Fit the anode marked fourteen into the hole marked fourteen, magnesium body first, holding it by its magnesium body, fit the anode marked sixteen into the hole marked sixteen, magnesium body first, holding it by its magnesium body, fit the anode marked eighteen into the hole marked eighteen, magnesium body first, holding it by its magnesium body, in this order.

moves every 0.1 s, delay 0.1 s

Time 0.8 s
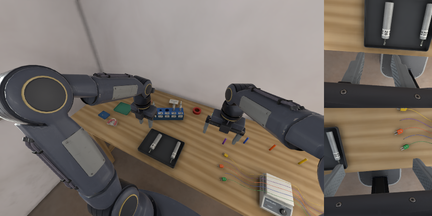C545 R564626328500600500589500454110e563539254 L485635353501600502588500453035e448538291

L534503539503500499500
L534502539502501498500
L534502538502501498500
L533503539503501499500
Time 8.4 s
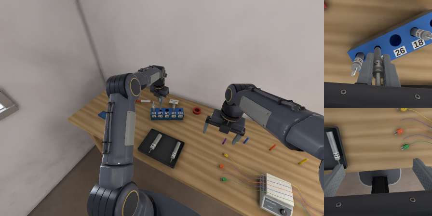C545 R563624327500600500589500454110e562537253 L500652413507599510586499450013e470568338

hold
hold
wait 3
L501498498
hold
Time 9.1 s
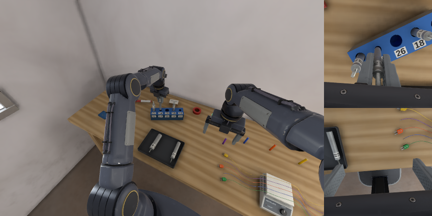C545 R563624327500600500589500454110e562537253 L500652414507599510586499450013e470568338

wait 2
L501500499
L501502499
L500503499
L500504498
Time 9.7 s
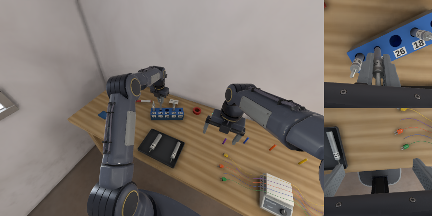C545 R563624327500600500589500454110e562537253 L500653414507599510586499450013e470568338

L500506498
L500507499
L500508499
L500510499
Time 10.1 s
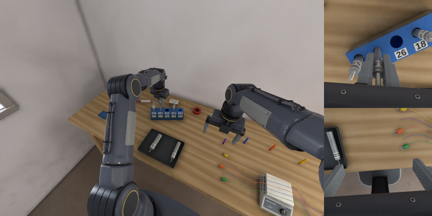C545 R563624327500600500589500454110e562537253 L500656414507599510586499450013e470569339

L500513498
L500514498
L501513499
L500511499
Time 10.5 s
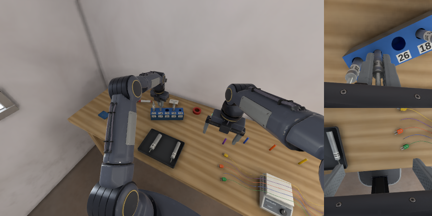C545 R563624327500600500589500454110e562537253 L500661413507599510586499450013e470572340

L500509499
L500508499
L500506499
L500503499
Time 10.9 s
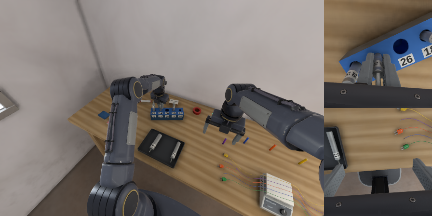C545 R563624327500600500589500454110e562537253 L500666414507599510586499450013e471574341

hold
hold
L500501499500500500516
hold
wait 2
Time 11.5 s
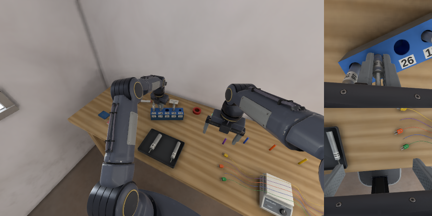C545 R563624327500600500589500454110e562537254 L500667414507599510586499450013e471574342

hold
hold
L501498498
hold
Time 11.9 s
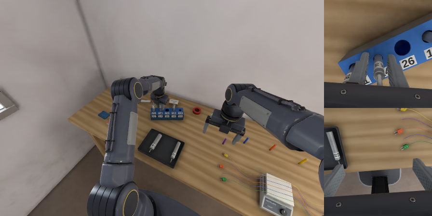C545 R563624327500600500589500454110e562537253 L500667414507599510586499450029e471574342

L500496498
L500492498
L500484497
L499474496
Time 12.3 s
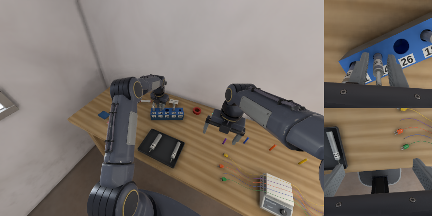C545 R563624327500600500589499454110e562537253 L500665413507599510586499450029e471573341

L498467495
L499463495
L505466494
L514474494501499500500
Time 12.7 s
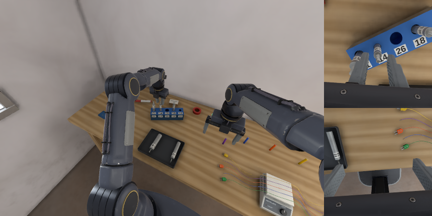C545 R563624327500600500589499454110e562537253 L500652412507599510586499450029e469567337

L525484493
L535492492
L537497493
L532500494
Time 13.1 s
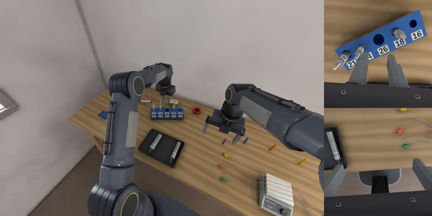C545 R563624327500600500589499454110e562537254 L511646409507599511587500450029e474564335

L523500495
L515500496
L508500498500500500500
hold
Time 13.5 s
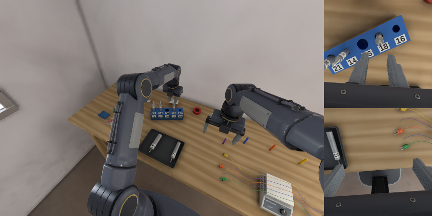C545 R563624327500600500589500454110e562537253 L520646408506599511587500450029e480566335

hold
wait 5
L501503501
L502509503
L504519506
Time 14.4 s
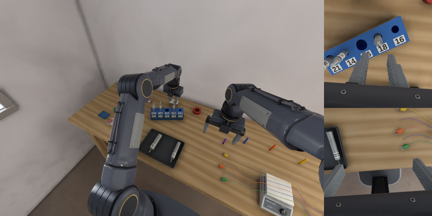C545 R563624327500600500589500454110e562537253 L520647408506599511587500450029e480566336

L505526508
L505529508500500501500
L504527506
L502523503500500500500
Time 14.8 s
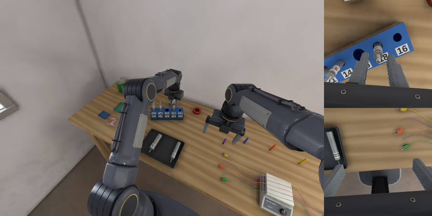C545 R563624327500600500589500454110e562537253 L522657412506599511587500450029e483574340

L501518502
L501512501
L501507499
L500502499
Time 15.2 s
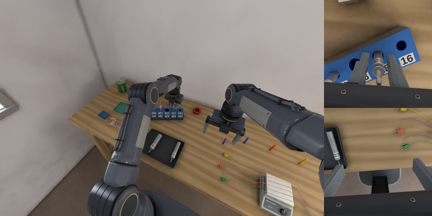C545 R563624327500600500589500454110e562537253 L523666413506599510587500450029e485579342

hold
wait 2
L500499499500500500471
hold
hold
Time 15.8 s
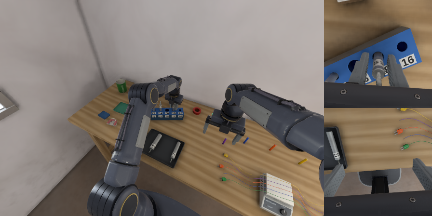C545 R563624327500600500589500454110e562537253 L523667413506599510587500450029e485580342

hold
hold
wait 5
L500496499
L500493499
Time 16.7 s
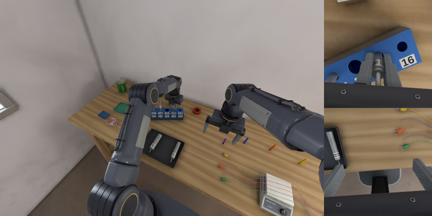C545 R563624327500600500589500454110e562537253 L523667413506599510587500450015e485580342

L501485499
L501477498
L500470498
L500468498
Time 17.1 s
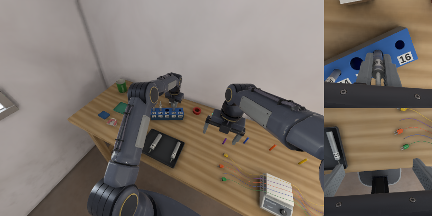C545 R563624327500600500589500454110e562537253 L523661413506599510587500450015e485577341

L503470499
L510477499
L517485499
L523494498
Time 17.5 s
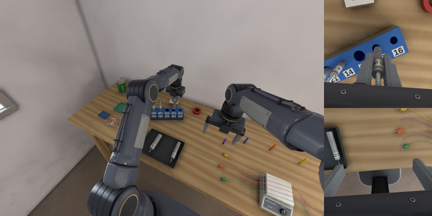C545 R563624327500600500589500454110e562537253 L525649413506599510587500450015e485574339

L523502498
L517507499
L509509499
L504507499
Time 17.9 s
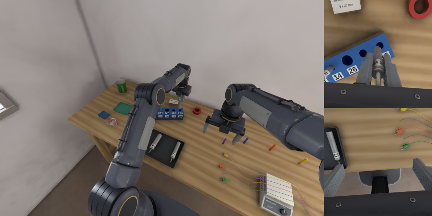C545 R563624327500600500589500454110e562537253 L533650413506599510587500451015e491578340

L501504498
hold
hold
hold
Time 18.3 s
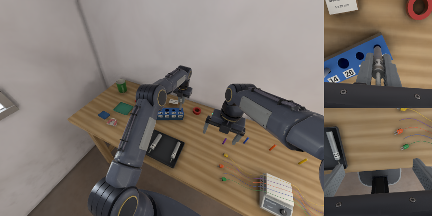C545 R563624327500600500589500454110e562537253 L534652413506599510587500450015e492579340

L500500500
L500501500
L500504500
L500505499
L500506499
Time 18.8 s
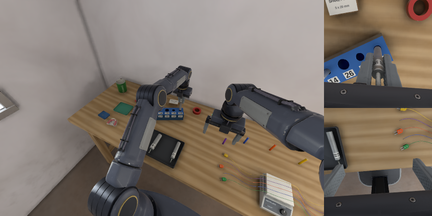C545 R563624327500600500589500454110e562537253 L534653413506599510587500450015e492580340

L499506499
L499509498
L500512499
L500513499
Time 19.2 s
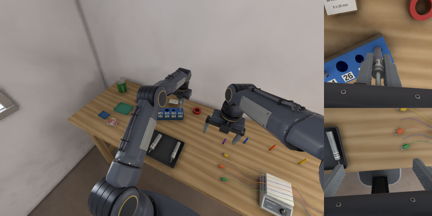C545 R563624327500600500589500454110e562537253 L534657413506599510587500450015e492581341

L500513499
L500513499
L500512499
L499510499
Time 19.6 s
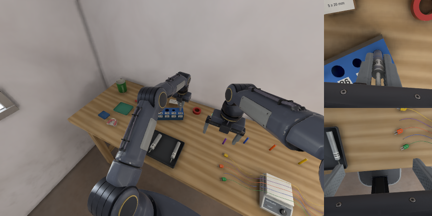C545 R563624327500600500589500454110e562537253 L534662413506599510587500450015e493584342

L500507499
L500505499
L500504499
hold
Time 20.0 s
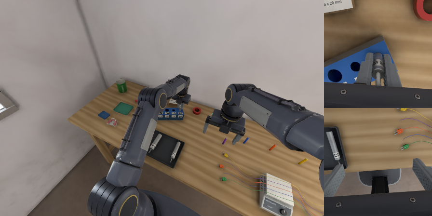C545 R563624327500600500589500454110e562537253 L534666413506599510587500451015e493585342

hold
hold
L500500499500500500516
hold
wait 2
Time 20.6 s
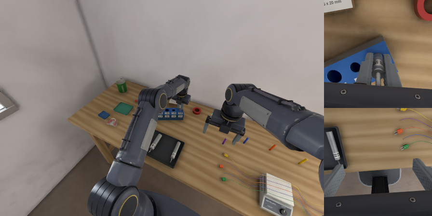C545 R563624327500600500589500454110e562537254 L534667414506599510587500451016e493586343

hold
hold
hold
hold
L500496499
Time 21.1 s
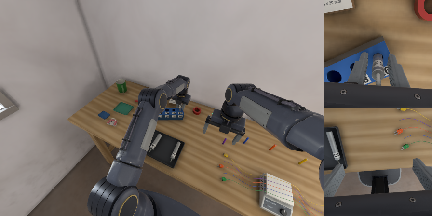C545 R563624327500600500589500454110e562537253 L534667414506599510587500451031e493586343

L500492498
L499483497
L498474496
L497465495
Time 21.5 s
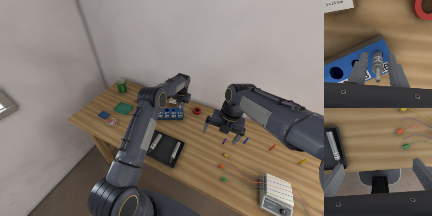C545 R563624327500600500589500454110e562537253 L534662413506599510587500451031e493584342

L496463494
L489466495e488483494
L479474495e481482495
L466483495
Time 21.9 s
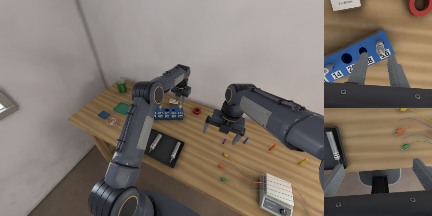C545 R563624327500600500589500454110e562537253 L531648412506599510587500450031e489576339

L456493495
L448499495
L445501495
L445500495501500500500
